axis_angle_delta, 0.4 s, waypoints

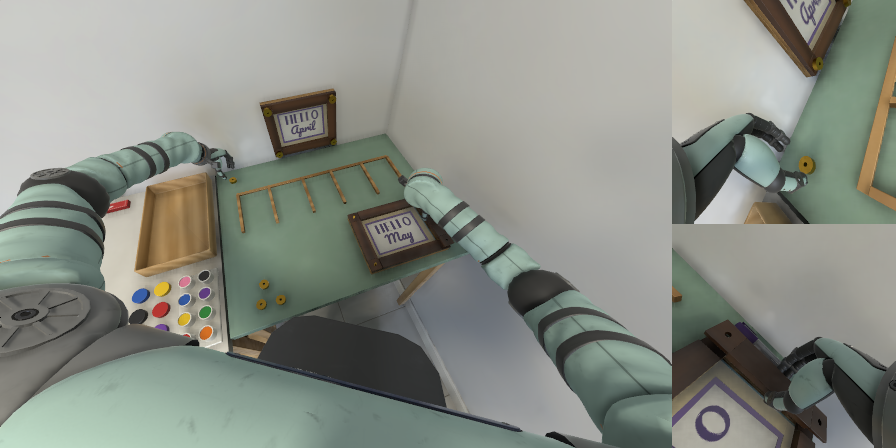R 540 -180 48, 1 0 -100, 49 -87 0, 27, tips 12 19 104, 17 58 105, 3 59 105. L 585 516 60, 0 0 -100, -100 -6 0, 42, tips 13 -12 104, 18 -67 106, 3 -67 105. Base. Head 12 53. Camera 101 17 615, 52 12 -84, 21 -98 -1

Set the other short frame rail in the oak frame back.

right position: 0.1 0.1 -0.7; rotation: 0.85 -0.53 -0.03 0.1; gripper: 1.2; thumb: 0.1 1.4 -0.3; index: 0.0 -0.9 -0.2; middle: 0.0 -0.5 -0.1
left position: 0.0 0.0 0.0; gripper: 4.3; thumb: 0.0 0.0 0.0; index: 0.0 -0.1 0.0; middle: 0.0 0.0 0.0
base: 0.0 0.0 0.0
